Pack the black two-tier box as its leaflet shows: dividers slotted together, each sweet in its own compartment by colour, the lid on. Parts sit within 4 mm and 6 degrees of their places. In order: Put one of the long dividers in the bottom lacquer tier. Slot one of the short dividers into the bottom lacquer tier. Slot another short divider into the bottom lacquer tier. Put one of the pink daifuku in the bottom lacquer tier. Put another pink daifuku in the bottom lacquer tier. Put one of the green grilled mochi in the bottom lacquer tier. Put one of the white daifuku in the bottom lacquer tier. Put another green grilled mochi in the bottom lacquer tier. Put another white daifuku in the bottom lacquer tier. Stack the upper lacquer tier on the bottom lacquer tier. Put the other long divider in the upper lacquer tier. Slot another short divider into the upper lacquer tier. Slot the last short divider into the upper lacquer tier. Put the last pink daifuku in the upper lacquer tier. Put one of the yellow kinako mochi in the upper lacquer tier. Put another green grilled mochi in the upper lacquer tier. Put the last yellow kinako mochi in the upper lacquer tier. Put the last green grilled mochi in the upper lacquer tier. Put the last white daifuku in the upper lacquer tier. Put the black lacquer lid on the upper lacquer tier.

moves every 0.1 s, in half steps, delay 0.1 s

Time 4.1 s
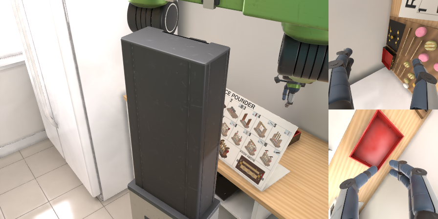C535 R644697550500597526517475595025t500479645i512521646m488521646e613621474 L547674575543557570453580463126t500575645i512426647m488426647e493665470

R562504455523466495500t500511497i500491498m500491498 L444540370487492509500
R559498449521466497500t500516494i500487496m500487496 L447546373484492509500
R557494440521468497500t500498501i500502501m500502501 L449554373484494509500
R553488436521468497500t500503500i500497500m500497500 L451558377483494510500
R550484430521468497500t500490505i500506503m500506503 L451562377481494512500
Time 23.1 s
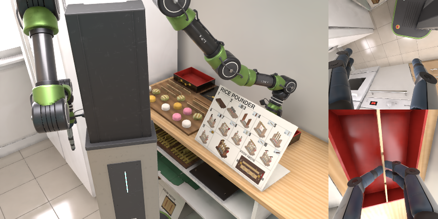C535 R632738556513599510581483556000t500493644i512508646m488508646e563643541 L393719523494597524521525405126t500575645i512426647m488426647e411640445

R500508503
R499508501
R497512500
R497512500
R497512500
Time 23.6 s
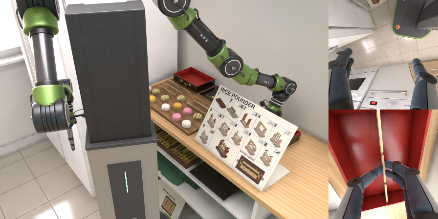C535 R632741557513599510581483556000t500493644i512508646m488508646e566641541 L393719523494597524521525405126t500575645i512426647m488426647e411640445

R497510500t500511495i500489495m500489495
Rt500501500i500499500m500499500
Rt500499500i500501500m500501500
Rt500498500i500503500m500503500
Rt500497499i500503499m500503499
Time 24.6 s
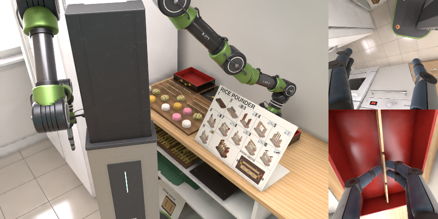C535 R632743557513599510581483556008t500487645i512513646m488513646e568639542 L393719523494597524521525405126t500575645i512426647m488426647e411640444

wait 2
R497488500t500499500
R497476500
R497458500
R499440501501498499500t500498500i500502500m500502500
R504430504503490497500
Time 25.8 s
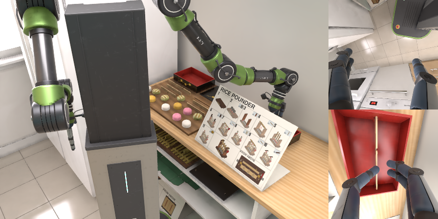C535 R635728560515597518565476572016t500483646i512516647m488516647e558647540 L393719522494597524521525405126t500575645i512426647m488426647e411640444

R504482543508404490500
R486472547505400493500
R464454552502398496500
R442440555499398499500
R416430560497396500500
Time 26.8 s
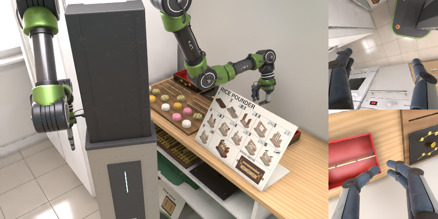C535 R612712582486596522443474578016t500483646i512516647m488516647e533659541 L393719523494597524521525405126t500575645i512426647m488426647e411640444

R370520562499398490500
R371534563498398489500
R371544563499398490500
R369552565499398490500
R371558563499400493500
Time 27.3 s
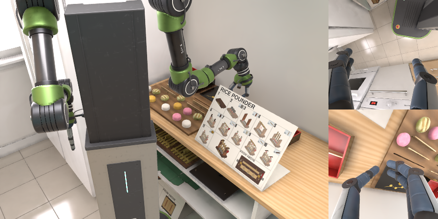C535 R589716593482598509406480528016t500483646i512516647m488516647e518663536 L393719523494597524521525405126t500575645i512426647m488426647e411640444

R374562561497402494500
R384562554499410496500
R394560547500420497500
R412550540500434497500
R425544533499444499500
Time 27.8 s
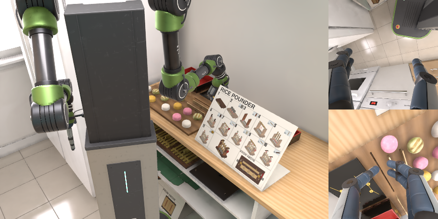C535 R563729605485599494409484461016t500483646i512516647m488516647e508665529 L393719523494597524521525405126t500575645i512426647m488426647e411640444

R444532524501458499500
R457524518501468499500
hold
hold
R496502501
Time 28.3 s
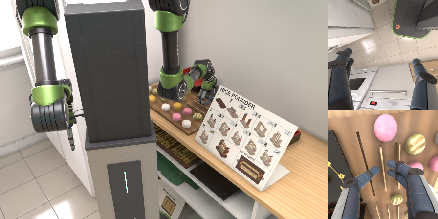C535 R554734609488599491421485440016t500483646i512516647m488516647e507665528 L393719523494597524521525405126t500575645i512426647m488426647e411640444

hold
hold
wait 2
R499514499499500501500
R500528497
R500538497
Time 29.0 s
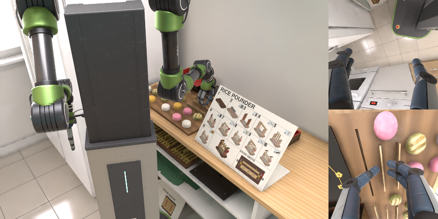C535 R553736609488599491422485439016t500483646i512516647m488516647e507665529 L393719523495597524521525405126t500575645i512426647m488426647e411640444

R500536497
R499526499
hold
hold
Rt500505500i500495500m500496500
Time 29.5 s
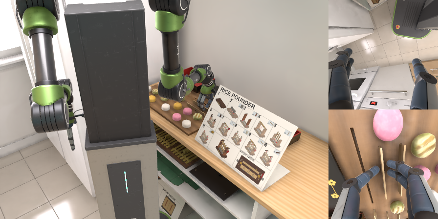C535 R553742609488599490422484439016t500483646i512516647m488516647e508665529 L393719523494597524521525405126t500575645i512426647m488426647e411640444

Rm500495500
Rt500505500i500494500m500495500
Rt500505500i500494500m500495500
Rt500505500i500494500m500495500
Rt500505500i500494500m500495500
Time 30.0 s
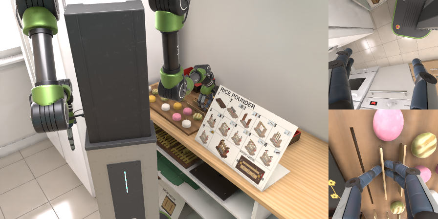C535 R553742609488599490422484439003t500489646i512509647m488510647e508665529 L393719523494597524521525405126t500575645i512426647m488426647e411640444

Rt500502499i500498499m500499499
Rt500510495i500492496m500493497
Rt500519489i500485492m500486493
Rt500524485i500480489m500481490
Rt500523486
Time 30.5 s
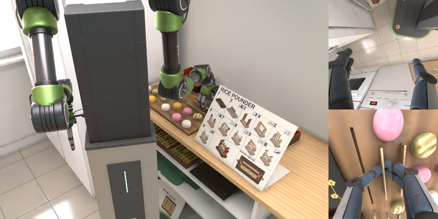C535 R553742609488599490422484439000t500492645i512508647m488508646e508665529 L393719523494597524521525405126t500575645i512426647m488426647e411640444

Rt500522487
Ri500480490
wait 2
R499488499
R500478500
R501458499501504501500
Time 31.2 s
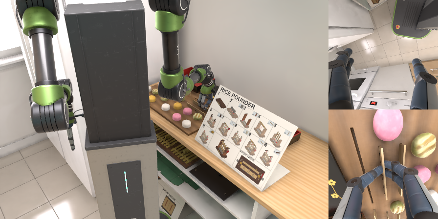C535 R553740609488599490422484439000t500493644i512507647m488507646e508665529 L393719523494597524521525405126t500575645i512426647m488426647e411640444

R506444500501508501500
R516438499501520504500
R526442498503536506500
R540448499507552507500
R551452497508566509500
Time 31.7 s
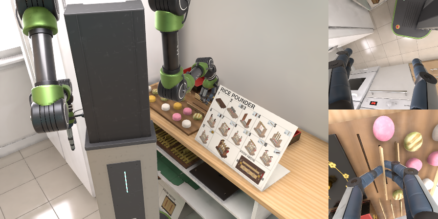C535 R557730609484599495414483453000t500493644i512507647m488507646e508665529 L393719523495597524521525405126t500575645i512426647m488426647e411640444

R564454496511580509500
R574454492512590510500
R581456488514596509500
R584458486514600509500
R586462479514602509500
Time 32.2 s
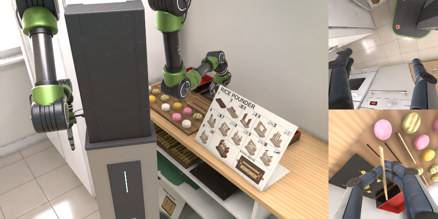C535 R571721608480597515403478508000t500493644i512507647m488507646e512664534 L393719523495597524521525405126t500575645i512426647m488426647e411640444

R586466476514602509500
R586470470514602509500
R585472466514602509500
R585474463514604509500
R585478463515604511500
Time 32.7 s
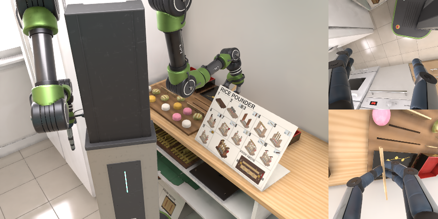C535 R587715604490593534427469561000t500493644i512507647m488507646e517663536 L393719523494597524521525405126t500575645i512426647m488426647e411640444

R584480464515604511500
R584484464515602511500
R582486466515602511500
R582488466517602509500t500521488i500479489m500481490
R582490469517602509500
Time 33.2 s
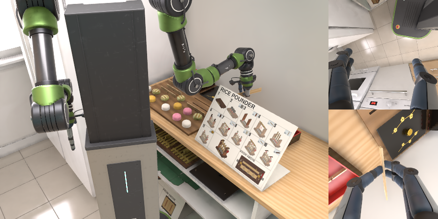C535 R604712597512589545486457589000t500493644i512507647m488507646e524662539 L393719523494597524521525405126t500575645i512426647m488426647e411640444

R581492467517602509500
R580494466515602511500
R575498464515604513500
R571504462513604515500
R564508461513604515500
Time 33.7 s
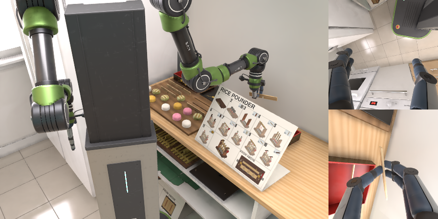C535 R622711590537586536554449567000t500492644i512507646m488507646e536658541 L393719523494597524521525405126t500575645i512426647m488426647e411640444

R556512457510602517500
R547516454510602520500
R538520452509602522500
R529526452507602526500
R519532453506600527500
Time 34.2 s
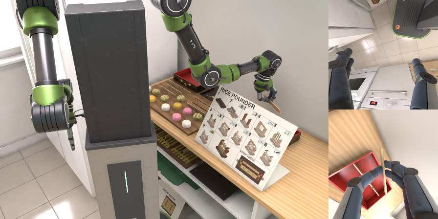C535 R632715582543589515587455517000t500492644i512507646m488507646e543655542 L393719523494597524521525405126t500575645i512426647m488426647e411640444

R512534454506600530500
R505538455504598529500
R501538456504596529500
R499538463504590526500
R497536467503580524500
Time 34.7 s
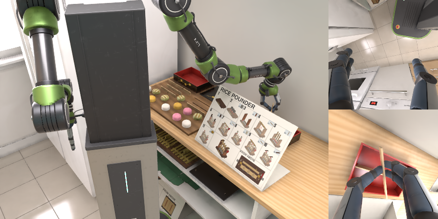C535 R634723573528596494585473455000t500492644i512507646m488507646e552651541 L393719523494597524521525405126t500575645i512426647m488426647e411640444

R496530474505568520500
R495526477503558516500
R497520484504544513500
R496514487502534509500
hold
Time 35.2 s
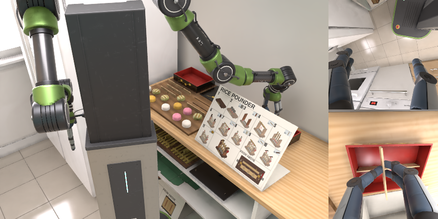C535 R633729568510599487560484422000t500492644i512507646m488507646e558648539 L393719523494597524521525405126t500575645i512426647m488426647e411640445

hold
hold
R497500500500502500500
Rt500520489
hold
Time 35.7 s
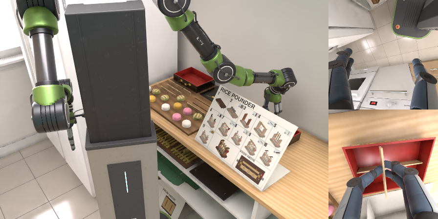C535 R633730568508599487556485419000t500492644i512507646m488507646e558648539 L393719523494597524521525405126t500575645i512426647m488426647e411640445

hold
R499498501499500501500
R497498503494500503500
R496498504493500504500
R494500505491500502500
R494504503494500503500
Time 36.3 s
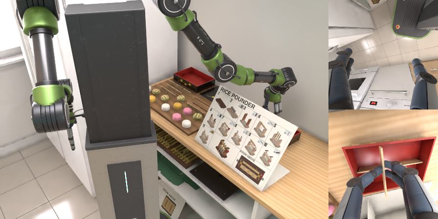C535 R633730568507598484557483419000t500492644i512507646m488507646e559647540 L393719523494597524521525405126t500575645i512426647m488426647e411640444

R496510501
R496512498
R497512500
R503506503
R503506503501500499500
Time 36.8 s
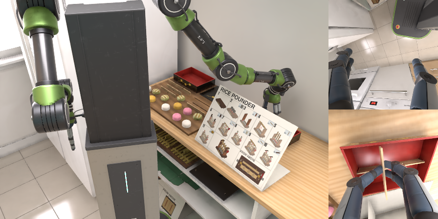C535 R632732568506598483557482420000t500492644i512507646m488507646e560646541 L393719523494597524521525405126t500575645i512426647m488426647e411640445

R501506501502500496500
R497508500503500494500
R497510500505500493500
R497510500505500493500
R499512499
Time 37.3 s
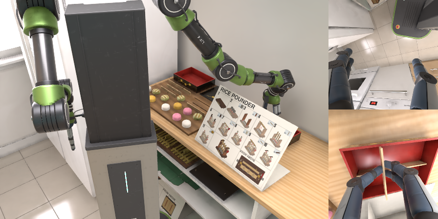C535 R633734569509598484556482419000t500492644i512507646m488507646e560646541 L393719523494597524521525405126t500575645i512426647m488426647e411640444

R499514499
R499514499
R497514500
R497514500
R497514500t500520490i500478488
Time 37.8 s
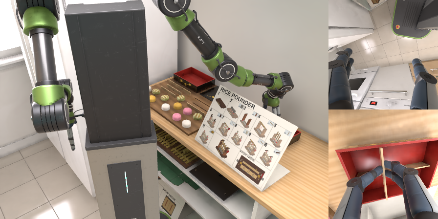C535 R633737568510598485556482419000t500492644i512507646m488507646e560646541 L393719523494597524521525405126t500575645i512426647m488426647e411640444

R497514500
R497514500
R497514500
R499514499
R499514499
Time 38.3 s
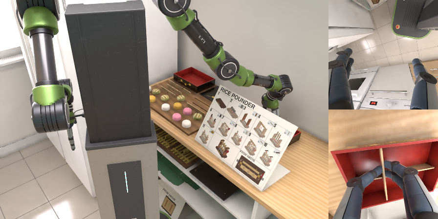C535 R633740569510598485556482419000t500492645i512507646m488507646e561645541 L393719523494597524521525405126t500575645i512426647m488426647e411640444

R496514498
R496512498t500512495i500488494m500489495
Rt500501500i500499500m500499500
Rt500499500i500501500m500501500
Rt500498500i500503500m500503500
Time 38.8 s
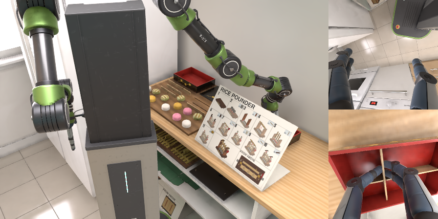C535 R632742568510598485556482419001t500490645i512508647m488508647e563643541 L393719523494597524521525405126t500575645i512426647m488426647e411640445

Rt500497499i500503499m500503499
Rt500496500i500504500m500504500
Rt500497500i500503500m500503500
Ri500503500
Rt500499500m500502500
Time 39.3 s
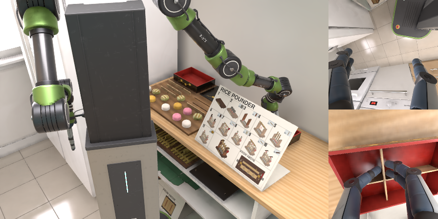C535 R632742568510598485556482419010t500486645i512513646m488513646e563643541 L393719523494597524521525405126t500575645i512426647m488426647e411640444

Rt500499500
Ri500501500
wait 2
R500488500
R500476500
R497454500
R496432501t500497500i500502500m500502500
R485406511501496499500
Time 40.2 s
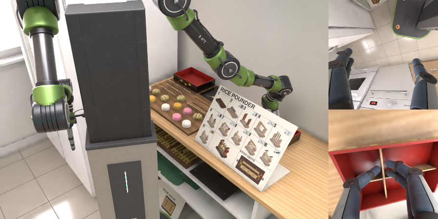C535 R632738568510598485556482419011t500485645i512514646m488514646e559646540 L393719523494597524521525405126t500575645i512426647m488426647e411640445

R472384526501490499500
R444382548500480497500
R416392571500470497500
R391416588499462496500
R375440600500458494500
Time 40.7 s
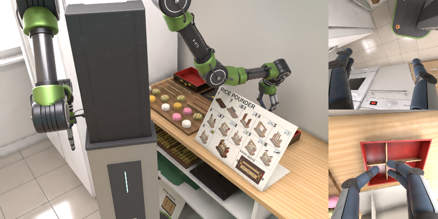C535 R624718576514598488564482426016t500483645i512516646m488516646e545655541 L393719522494597524521525405126t500575645i512426647m488426647e411640444

R366466605500456494500
R363486608500456494500
R362502607500456494500
R362512604500456494500
R359518601500454497500
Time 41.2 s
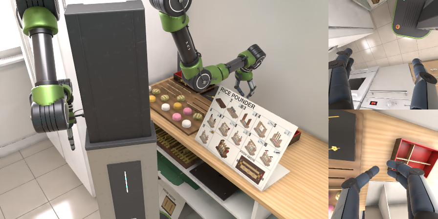C535 R598712597521597492582478448016t500483645i512516646m488516646e529660543 L393719523494597524521525405126t500575645i512426647m488426647e411640444

R359520598501452499500
R357522595499450501500
R354524589498448504500
R353526588497444506500
R352528584497444506500
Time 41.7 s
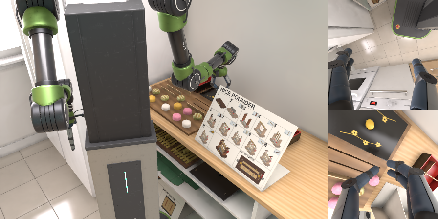C535 R573716615524597498594477474016t500483645i512516646m488516646e522661545 L393719523494597524521525405126t500575645i512426647m488426647e411640444

R352530584495442507500
R350530579495442507500
R349532578495442507500
R351534576497442506500
R351538576497442506500
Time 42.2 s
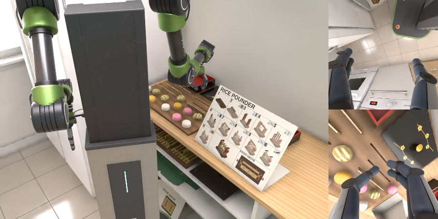C535 R544722632520598503597480513016t500483645i512516646m488516646e517660553 L393719523494597524521525405126t500575645i512426647m488426647e411640444

R353542577498442504500
R361544570498446504500
R374544563498450504500
R397538550500460503500
R423530537500468503500
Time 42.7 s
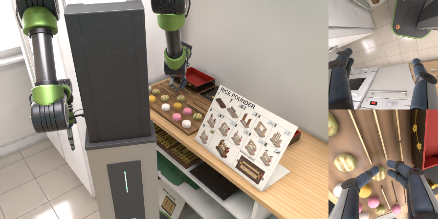C535 R516731647516598508585483549016t500483645i512516646m488516646e511655568 L393719523494597524521525405126t500575645i512426647m488426647e411640444

R454518520
R476508509
R490502501501496501500
R497498500
hold
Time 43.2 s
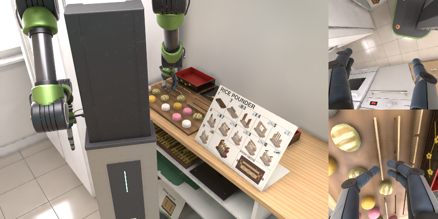C535 R506735652513599510578484561016t500483645i512516646m488516646e508650575 L393719523495597524521525405126t500575645i512426647m488426647e411640444

hold
hold
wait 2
R502500496
hold
hold
